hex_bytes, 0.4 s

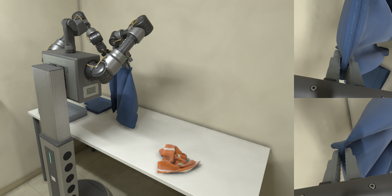R -132 373 1626, 27 76 59, -43 64 -63, 11. L -244 382 1702, 44 76 47, -43 64 -63, 11. Base. Camera 850, 1 36 93, 100 -4 0

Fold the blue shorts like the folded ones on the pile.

81A7C77A08067347FCF2A83B77574684B806801F2A800800800
